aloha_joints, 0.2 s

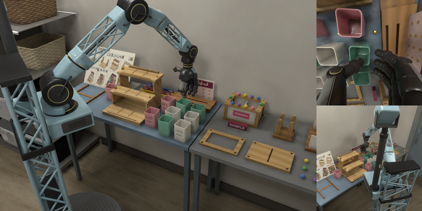R joints 7 48 11 88 -11 45 -9, 812 6 146, -1 0 -100, 96 29 -1, 25, tips 0 -26 176, 30 23 178, 0 23 178, -30 23 178. Torso joints 598. Base. Camera -137 -1249 1020, 43 74 -52, 85 -52 -3
[0.120, 0.845, 0.192, 1.529, -0.198, 0.794, -0.150, 0.17, 0.000, -0.026, 0.176, 0.030, 0.023, 0.178, 0.000, 0.023, 0.178, -0.030, 0.023, 0.178, 0.598, 0.000, 0.000, 0.000]

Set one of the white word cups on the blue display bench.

[0.118, 0.851, 0.189, 1.536, -0.202, 0.776, -0.150, 0.17, 0.000, -0.026, 0.176, 0.030, 0.023, 0.178, 0.000, 0.023, 0.178, -0.030, 0.023, 0.178, 0.598, 0.000, 0.000, 0.000]
